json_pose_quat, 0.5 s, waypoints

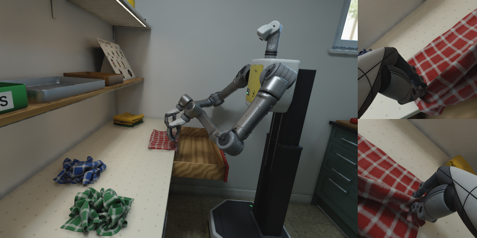R 615 -248 860, 1 0 -100, 99 10 1, 0, tips 19 52 131, 26 62 137, 5 57 136, -11 51 131. L 571 12 861, 0 0 -100, -100 -5 0, 0, tips 17 -44 134, 26 -53 135, 9 -58 136, -11 -51 132. Base. Camera 518 1193 1313, 2 -96 -26, -100 -4 7
{"right": {"position": [0.615, -0.248, 0.860], "rotation": [0.001, 0.669, 0.743, 0.003], "gripper": 0.000, "thumb": [0.019, 0.052, 0.131], "index": [0.026, 0.062, 0.137], "middle": [0.005, 0.057, 0.136], "ring": [-0.011, 0.051, 0.131]}, "left": {"position": [0.571, 0.012, 0.861], "rotation": [0.001, -0.726, 0.688, 0.001], "gripper": 0.000, "thumb": [0.017, -0.044, 0.134], "index": [0.026, -0.053, 0.135], "middle": [0.009, -0.058, 0.136], "ring": [-0.011, -0.051, 0.132]}, "base": [0.000, 0.000, 0.000]}

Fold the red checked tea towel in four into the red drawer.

{"right": {"position": [0.631, -0.248, 0.875], "rotation": [0.019, 0.672, 0.740, 0.024], "thumb": [0.022, 0.081, 0.115], "index": [0.020, 0.035, 0.124], "middle": [0.006, 0.046, 0.129], "ring": [-0.011, 0.052, 0.131]}, "left": {"position": [0.589, 0.014, 0.878], "rotation": [0.019, -0.726, 0.688, -0.021], "thumb": [0.023, -0.082, 0.113], "index": [0.019, -0.033, 0.124], "middle": [0.006, -0.044, 0.129]}}
